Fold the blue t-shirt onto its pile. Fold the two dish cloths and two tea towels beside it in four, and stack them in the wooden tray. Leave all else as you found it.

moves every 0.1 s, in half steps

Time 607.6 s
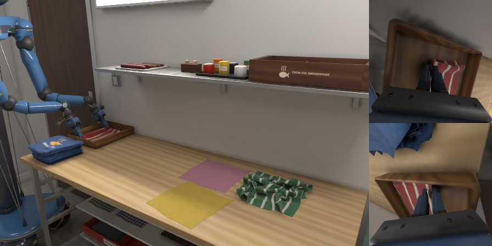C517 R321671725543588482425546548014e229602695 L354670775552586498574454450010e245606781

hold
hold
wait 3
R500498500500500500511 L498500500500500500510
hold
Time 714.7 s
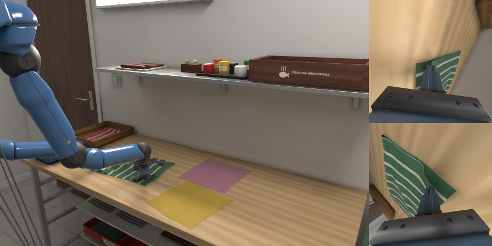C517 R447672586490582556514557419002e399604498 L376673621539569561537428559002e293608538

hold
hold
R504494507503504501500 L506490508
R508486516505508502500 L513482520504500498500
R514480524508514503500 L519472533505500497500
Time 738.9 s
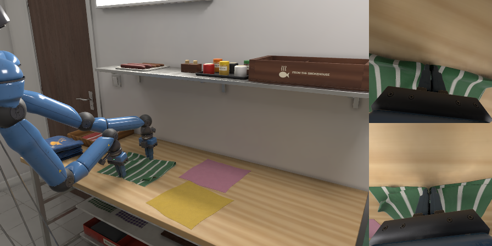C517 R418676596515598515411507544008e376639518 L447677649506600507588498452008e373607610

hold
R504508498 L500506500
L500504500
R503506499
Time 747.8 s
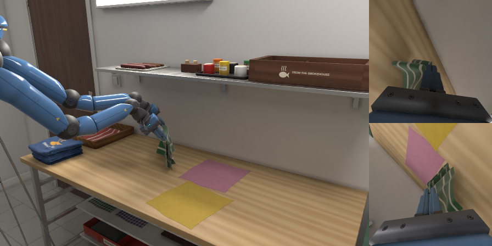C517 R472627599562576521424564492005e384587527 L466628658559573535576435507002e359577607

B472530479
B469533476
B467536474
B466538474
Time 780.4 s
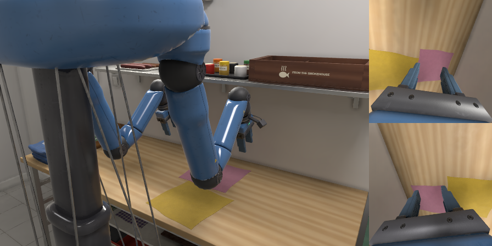C517 R561614534520594528446534423053e516607464 L483615589521594528555465576053e432607524

R503548501e498542497 L502546499e498542497
R502550499e497542495 L502548499e497542495
R499546498e498542497 L500546500e498540497
R498540501e499540498 L498542501e500540500
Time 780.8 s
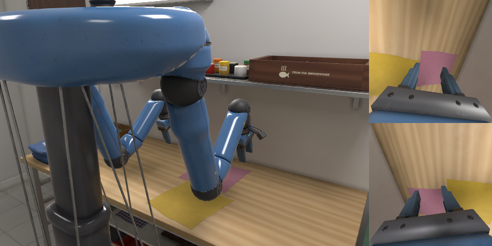C517 R561625534520594528445534423053e516616463 L484626589521594528555465576053e431617523

R498534501e501538502 L498536501e501538502
R500536500e501538502 L500536500e501538502
R502538499e501540502 L502536499e501540502
R502538499e500540500 L501538497e500540500
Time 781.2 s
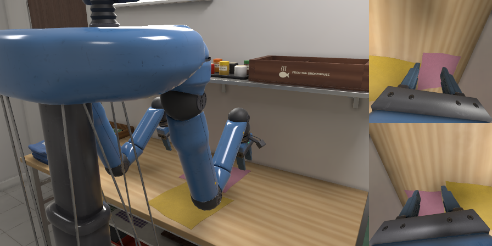C517 R561634534520594528446534423053e516625463 L484634589521594528555465576053e431625523

R500540500e500540500 L499540498e499540498
R498538501e500540500 L498538501e500540500
R497538499e500540500 L498538501e501540502
R500538500e500540500 L500538500e500540500
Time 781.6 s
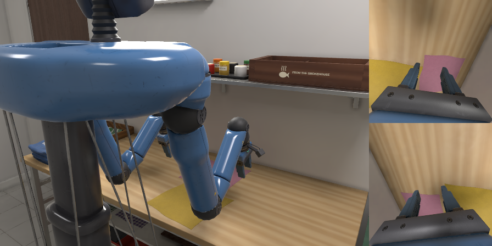C517 R561643534520594528446534423053e516634463 L484643589521594528555465576053e431634523

R500540500e500540500 L500538500e500540500
R500540500e500540500 L502540499e500540500
R499540498e500540500 L500540500e500540500
R500538500e500540500 L499538498e500540500
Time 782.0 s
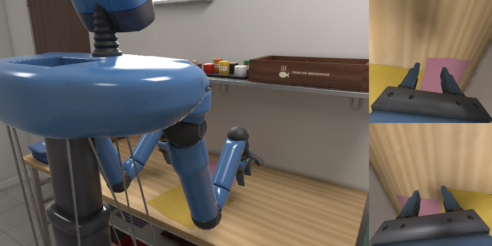C517 R561652534520594528446534423053e516643463 L484652589521594528555465576053e431643523

R500538500e500540500 L500538500e500540500
R500538500e501540502 L500538500e500540500
R500532500e502538503 L500532500e502538503
R500522500e504534507 L500522500e506534506
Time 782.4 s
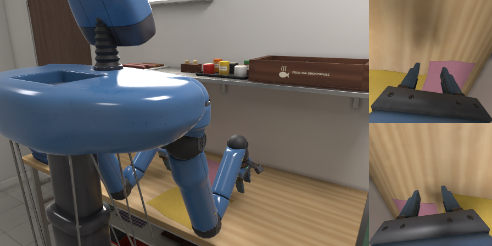C517 R561659534520594528446534423053e516652463 L484660589521594528555465576053e431652523

R500512500e503520505 L500512500e503520505
hold
hold
hold
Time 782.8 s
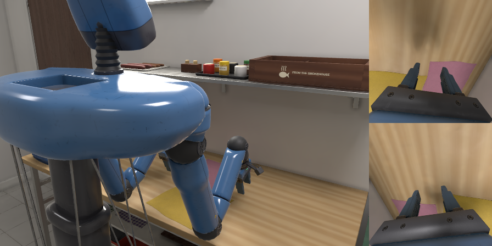C517 R561660534520594528446534423053e517654464 L484661589521594528555465576053e432655524

hold
hold
R501502509498500501500 L506502506498500501500
R500502519497500502500 L512504512497500502500
R501504532495500503500 L518504519495500503500
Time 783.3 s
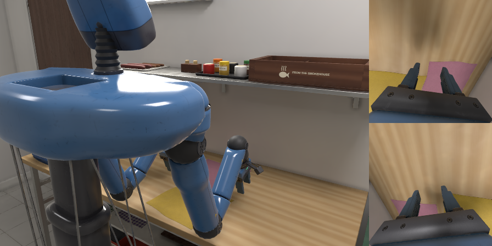C517 R561660536519594527445533423053e517654466 L485661591520594527555467576053e433654525

R501508541493500504500 L522506526494500506500
R503508552492500507500 L529508534492500507500
R502508562491500508500 L537508539490500506500
R502508566491500508500 L538508540490500506500
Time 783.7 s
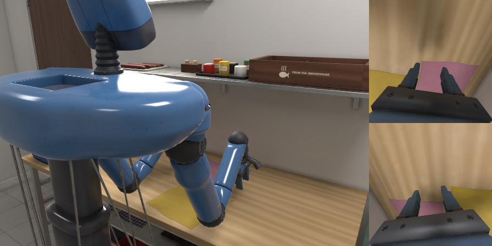C517 R562662547515597520444525421053e521649476 L492663598515597521557474578053e440649533

R501508564491500508503 L536508541491500508503
R501508564490500506500 L536506541491500508500
R501508564490500506500 L537506539490500506500
R501508564491500508500 L537508539490500506500
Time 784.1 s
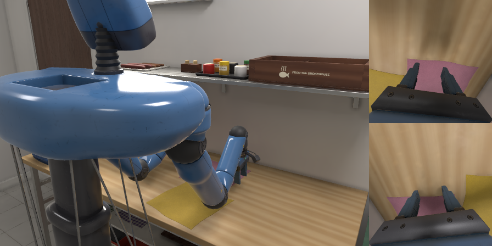C517 R562665562509599512443515420056e525639489 L500665607510599513558484580056e448640543

R503506563491500508500 L536508541491500508500
R503506563491500508500 L538506540491502508500
R503508563492502507500 L537506539491502505500
R503506556493502504500 L532506534493500504500
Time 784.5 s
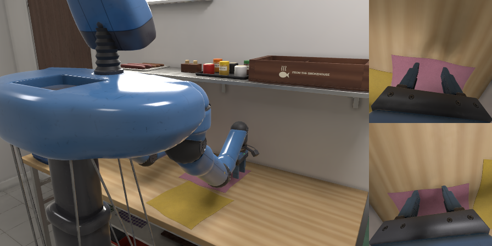C517 R563666577503600504441505419056e529625503 L509667616504600505559494580056e457627553

R501504546493500504500 L525506527493500504500
R499504533496500505500 L518502519495500503500
R499502522498500504500 L513500513497500502500
R500500512 L507500508
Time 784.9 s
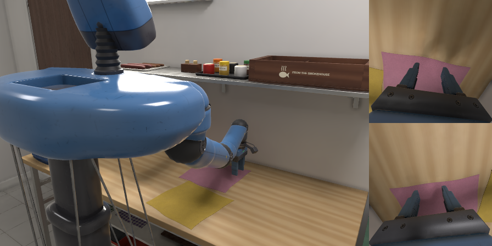C517 R563667585500600500441500419056e532611511 L513668621501600500559499580056e462616559

hold
R499500498
hold
hold
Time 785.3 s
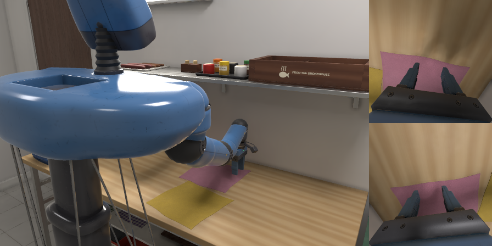C517 R563667585500600500441500419056e532610511 L513668621501600500559499580056e462615560

hold
hold
hold
R501500497
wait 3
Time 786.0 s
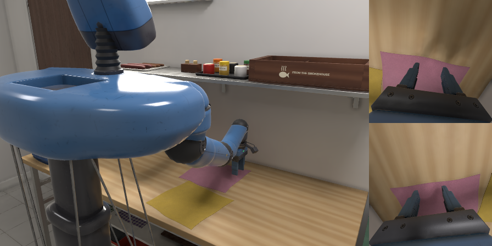C517 R563668585500600500441500419056e532611511 L513668621501600500559499580056e462616560

R497504499 L499504498
R496508500 L501510497
R495514499500502500500 L501514497501502502500
R495518499500504500500 L501516497501504502500
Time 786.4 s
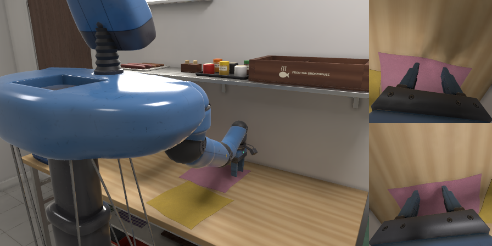C517 R562670585500600500440500420056e531611511 L513670621500600501560499580056e462616559

R493522500499504498500 L501520497498504501500
R493524500499504498500 L501524497498504501500
R495522499500504500500 L499520498500504500500
R499518498 L499518498501504502500
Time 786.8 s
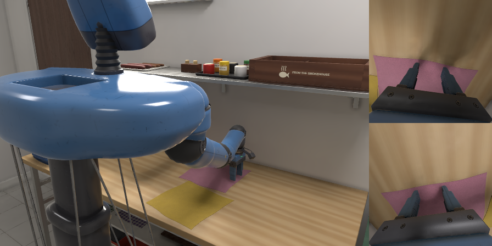C517 R561675585500600499438500421056e530612511 L513675620500600500563500578056e462616559

R500516500 L500516500
R500514500 L502514499
R500510500 L500510500
R500506500 L500508500
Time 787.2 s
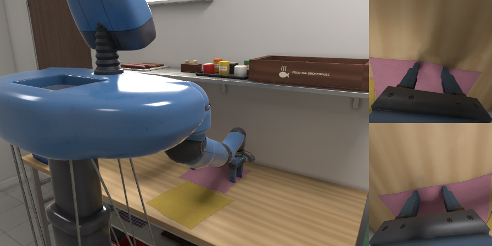C517 R561678585500600500438500421056e530611511 L514678621499600500563500577056e463615559

R499506498500500500497
R500506500 L499508498
hold
R500506500500500500496
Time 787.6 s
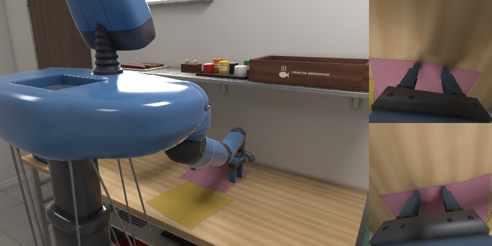C517 R561678585500600500438500421053e531611511 L514678620499600501563500577056e463615559

L500508500500500500495
R500506500500500500497
R500506500500500500490
hold
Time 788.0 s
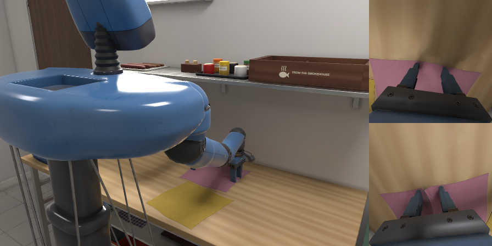C517 R561678584500600500438500421043e530611511 L514678620499600501563500577055e463615559

R500506500500500500509
hold
hold
hold
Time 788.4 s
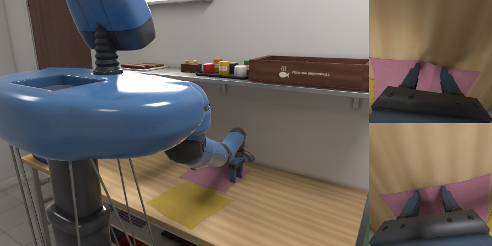C517 R561678585501600500438500421052e530612511 L514678620499600501563500577051e463615559

R500506500500500500496 L500508500497500499496
hold
L499508498500500500500
hold
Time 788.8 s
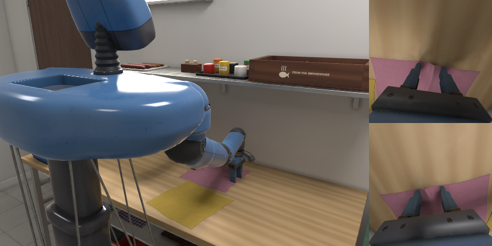C517 R561678584501600500438500421048e530612511 L514678620500600501563500577047e462615559

hold
hold
R502506499500502500496 L500508500500500500496
hold
hold
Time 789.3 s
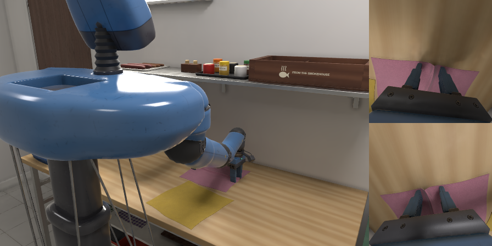C517 R561678584501600500437500422044e530612511 L514678620500600501563500577044e462615559

R501506502500500500496 L500508500498500501496
hold
hold
R500506500500498500496 L500508500500500500496
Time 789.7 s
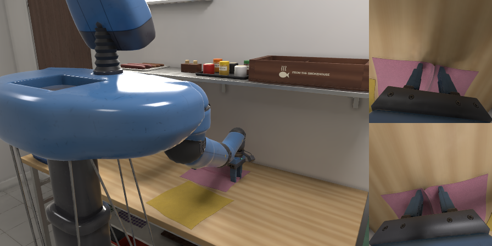C517 R561678584501600500437500422040e530612511 L514678620499600500563500577040e463615560

hold
hold
R502506499500500500495 L497508499500500500496
hold
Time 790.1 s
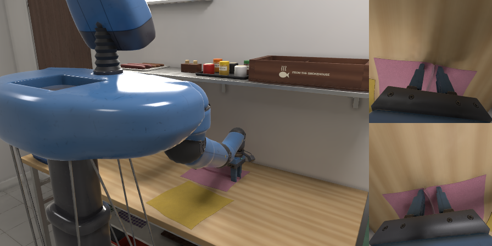C517 R561678584501600500438500421031e530612511 L514678620499600501563500577032e462615559

hold
hold
R500506500500500500495 L500508500498500501494
hold
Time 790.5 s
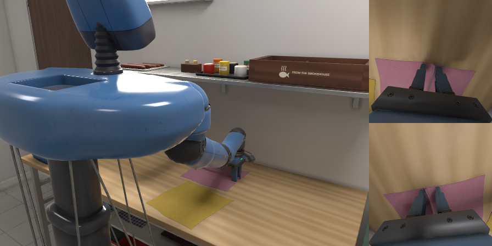C517 R561678584501600500438501422026e530612511 L514678620499600500563500577026e463615559

hold
hold
R500506500498500501495 L500508500500500500495
hold
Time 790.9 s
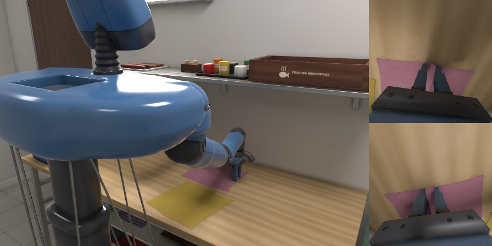C517 R561678584500600500438500421022e530612511 L514678621499600501563500577021e463615559

hold
hold
R500506500500500500495 L497508499500500500495
hold
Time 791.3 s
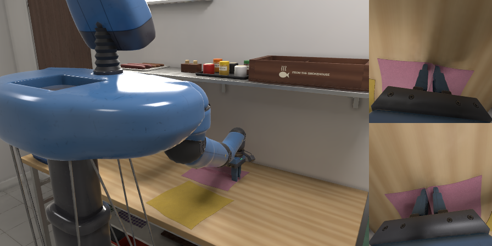C517 R561678584500600500438500422017e530612511 L514678620499600501563500577017e462616559

hold
L500508500498500501500
R502506499500500500494 L500508500498500501495
hold
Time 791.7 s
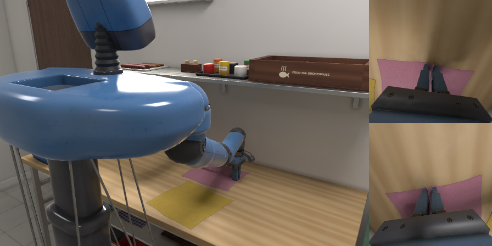C517 R561678585501600500438500421012e530612511 L514678620499600501563500577013e463615559

hold
hold
R500506500500500500496 L497508499500500500495
hold
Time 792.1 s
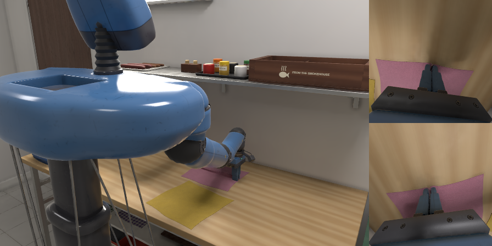C517 R561678585501600501438501421007e530612511 L514678621500600501563499577006e462616559

hold
L499508498498500501500
R501506497498500501495
hold
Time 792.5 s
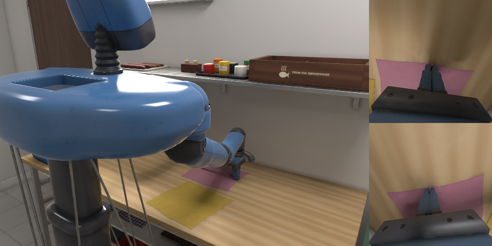C517 R561678585500600500438500421003e530612511 L514678621500600501563500577006e462615559

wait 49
L497506499
R501504497
R501502497 L499504498498500501495
L499502498
R500500500 L499500498500500500500
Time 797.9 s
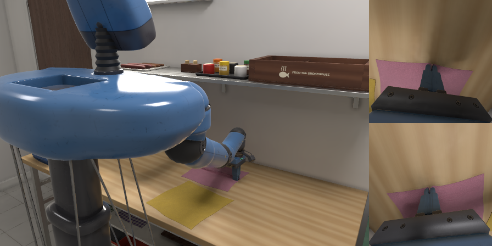C517 R561678585500600500438500421003e530612511 L514678620499600500563500577003e463615559

R500498500
R499496498 L500498500
L500496500
R500498500
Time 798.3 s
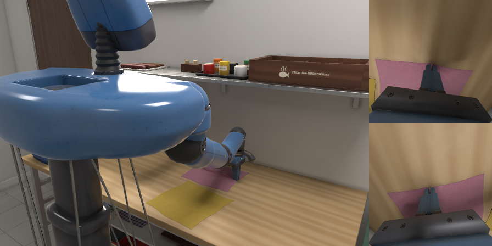C517 R561677584500600500438500421003e530612511 L514677620499600500563500577002e462616559

hold
hold
hold
R500496500 L500496500
R500486500e500488500 L500488500e500488500
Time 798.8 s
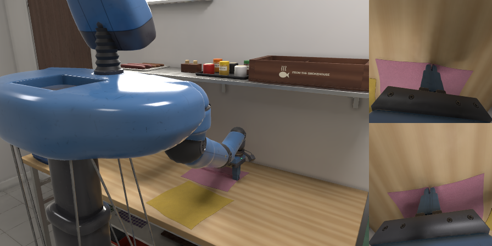C517 R561677585500600500438500421003e530612511 L514677620499600500563500577002e462615559

R500474500e500474500 L499474498e500474500
R499462498e500464500 L499462498e500464500
R499452498e499462498 L499452498e500460500
R499450498e499462498 L500448500e500460500
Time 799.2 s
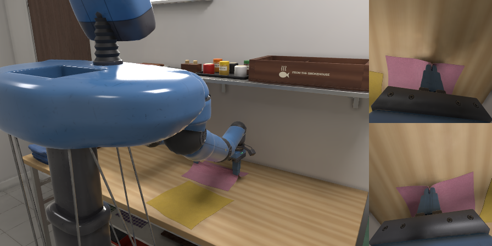C517 R561669585500600500438500421002e530605511 L514669620499600500563500577002e462608559

R499456498e500462500 L500456500e500460500
R500462500e500460500 L498462501e500460500
R500462500e500460500 L498460501e500460500
R500460500e500460500 L500460500e500460500
